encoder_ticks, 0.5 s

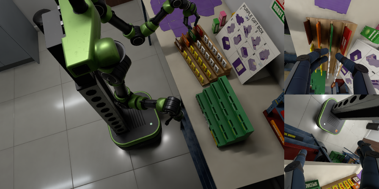R joints 42 -12 135 4 -110 -162, 279 -346 925, -17 46 -87, -52 71 48, 126, tips 0 -75 146, 12 74 147, -12 74 147. L joints -4 22 111 5 -86 -163, 625 133 1040, 10 -27 -96, 99 9 8, 17, tips 0 18 146, 12 -16 147, -12 -16 147. Torso joints 634. Base. Camera 150 -831 2210, 1 46 -89, 94 -30 -15
2524,1909,3581,2090,798,207,126,0,-75,146,12,74,147,-12,74,147,1999,2299,3313,2109,1065,190,17,0,18,146,12,-16,147,-12,-16,147,634,0,0,2048

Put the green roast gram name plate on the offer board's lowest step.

2524,1909,3581,2089,799,207,126,0,-75,146,12,74,147,-12,74,147,2003,2275,3304,2112,1097,184,18,0,18,146,12,-17,147,-12,-17,147,634,0,0,2048
